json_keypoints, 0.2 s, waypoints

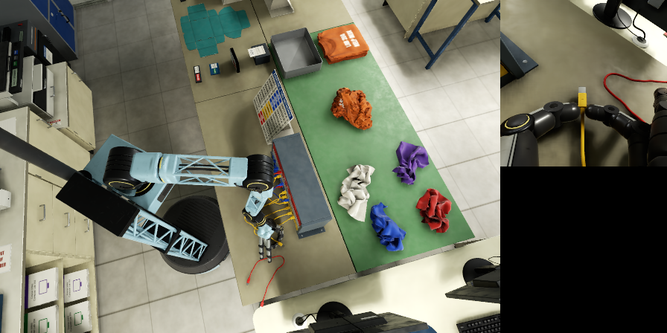R 169 -620 23, -22 -68 -70, -98 15 16, 6, tips 0 -17 158, 30 113 166, 0 12 160, -30 118 163. Camera -26 -639 1659, 30 22 -93, 48 -88 -5
{"arm": {"points": [195.0, -538.1, 107.5, 181.6, -621.7, 21.4, 155.8, -617.6, 25.6], "thumb": [0.0, -17.4, 158.3], "index": [30.3, 113.3, 166.5], "middle": [0.0, 12.3, 160.5], "ring": [-30.3, 118.1, 162.7]}}

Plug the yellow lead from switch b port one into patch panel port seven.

{"arm": {"points": [197.0, -524.0, 134.6, 180.5, -607.1, 49.0, 161.0, -604.0, 52.1], "thumb": [0.0, -8.9, 153.7], "index": [30.3, 111.2, 167.5], "middle": [0.0, -0.6, 153.5], "ring": [-30.3, 112.0, 167.3]}}
